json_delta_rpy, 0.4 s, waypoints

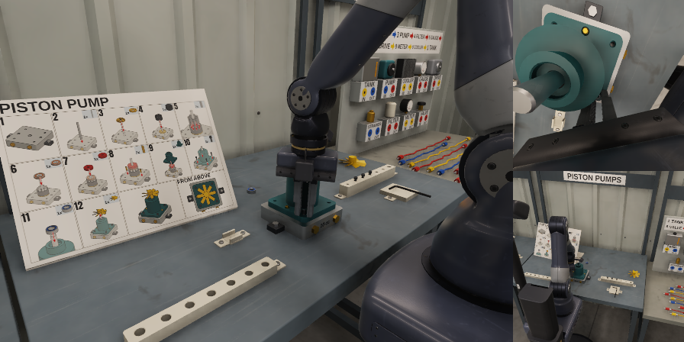R 361 54 55, 0 0 -100, -84 -54 0, 14. Base. Camera -19 519 352, 70 -62 -34, -66 -75 1

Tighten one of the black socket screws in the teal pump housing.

{"arm": {"position": {"x": -1.6, "y": -2.9, "z": 0.0}, "rotation": {"roll": 0.0, "pitch": 0.1, "yaw": 46.7}}, "base": {"forward": 0.0, "left": 0.1, "turn_left": 0.0}}
